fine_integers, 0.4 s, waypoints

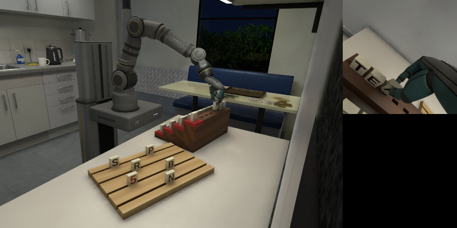R 534 72 1018, 0 0 -100, 98 -18 0, 2, tips 13 29 104, 13 50 105, 5 38 53. Base. Camera 848 -833 1274, -49 81 -32, 85 52 4
53419,7205,101794,24161,20056,67,240,1275,2899,10417,1349,5014,10492,537,3785,5287,0,0,0

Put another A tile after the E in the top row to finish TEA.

53326,7257,101179,24138,20082,55,0,1298,3510,10229,1424,4336,10298,534,3786,5276,0,-12,-1
